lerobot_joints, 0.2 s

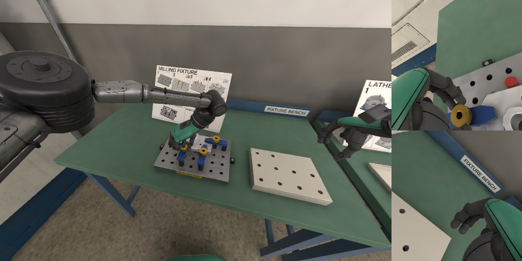R joints 136 113 -114 132 69 -78 30, 381 -418 176, -1 0 -100, 99 -17 -1, 50, tips 15 15 124, 24 79 125, 6 79 125, -10 40 66, -22 39 60. L joints 108 4 -113 78 95 -107 161, 479 36 88, 0 0 -100, 3 -100 0, 27, tips 16 -24 125, 24 -66 126, 6 -67 126, -10 -40 66, -21 -39 60. Torso joints 270. Base. Head -2 35. Camera 131 -3 472, 75 -2 -66, -3 -100 0
{"right_j1.pos": 135.9, "right_j2.pos": 113.1, "right_j3.pos": -114.4, "right_j4.pos": 131.7, "right_j5.pos": 69.0, "right_j6.pos": -78.0, "right_j7.pos": 30.1, "right_grip.pos": 52, "right_thumb_x.pos": 14.8, "right_thumb_y.pos": 14.5, "right_thumb_z.pos": 124.4, "right_index_x.pos": 24.2, "right_index_y.pos": 79.0, "right_index_z.pos": 125.2, "right_middle_x.pos": 6.1, "right_middle_y.pos": 79.3, "right_middle_z.pos": 125.0, "right_ring_x.pos": -9.7, "right_ring_y.pos": 39.7, "right_ring_z.pos": 65.8, "right_little_x.pos": -21.6, "right_little_y.pos": 39.1, "right_little_z.pos": 59.6, "left_j1.pos": 107.7, "left_j2.pos": 3.6, "left_j3.pos": -113.3, "left_j4.pos": 77.5, "left_j5.pos": 95.4, "left_j6.pos": -106.5, "left_j7.pos": 160.6, "left_grip.pos": 29, "left_thumb_x.pos": 15.6, "left_thumb_y.pos": -23.6, "left_thumb_z.pos": 124.5, "left_index_x.pos": 24.3, "left_index_y.pos": -65.7, "left_index_z.pos": 125.8, "left_middle_x.pos": 5.9, "left_middle_y.pos": -66.6, "left_middle_z.pos": 125.8, "left_ring_x.pos": -9.7, "left_ring_y.pos": -40.4, "left_ring_z.pos": 65.8, "left_little_x.pos": -21.5, "left_little_y.pos": -38.7, "left_little_z.pos": 59.6, "t1.pos": 269.9, "forward.pos": 0.0, "left.pos": 0.0, "turn_left.pos": 0.0, "pan.pos": -1.6, "tilt.pos": 35.5}

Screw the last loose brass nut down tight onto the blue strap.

{"right_j1.pos": 135.8, "right_j2.pos": 113.1, "right_j3.pos": -114.6, "right_j4.pos": 131.7, "right_j5.pos": 68.9, "right_j6.pos": -77.9, "right_j7.pos": 30.1, "right_grip.pos": 52, "right_thumb_x.pos": 15.2, "right_thumb_y.pos": 13.8, "right_thumb_z.pos": 124.7, "right_index_x.pos": 24.7, "right_index_y.pos": 79.8, "right_index_z.pos": 124.8, "right_middle_x.pos": 6.1, "right_middle_y.pos": 79.3, "right_middle_z.pos": 125.0, "right_ring_x.pos": -9.7, "right_ring_y.pos": 40.1, "right_ring_z.pos": 65.0, "right_little_x.pos": -21.4, "right_little_y.pos": 39.1, "right_little_z.pos": 59.7, "left_j1.pos": 111.6, "left_j2.pos": 7.4, "left_j3.pos": -115.6, "left_j4.pos": 89.6, "left_j5.pos": 86.7, "left_j6.pos": -98.7, "left_j7.pos": 146.9, "left_grip.pos": 11, "left_thumb_x.pos": 16.7, "left_thumb_y.pos": -42.1, "left_thumb_z.pos": 119.0, "left_index_x.pos": 22.8, "left_index_y.pos": -58.5, "left_index_z.pos": 123.3, "left_middle_x.pos": 5.9, "left_middle_y.pos": -59.5, "left_middle_z.pos": 122.3, "left_ring_x.pos": -9.7, "left_ring_y.pos": -40.4, "left_ring_z.pos": 65.5, "left_little_x.pos": -21.4, "left_little_y.pos": -39.3, "left_little_z.pos": 58.6, "t1.pos": 270.7, "forward.pos": 0.0, "left.pos": 0.0, "turn_left.pos": 0.0, "pan.pos": -1.6, "tilt.pos": 35.5}
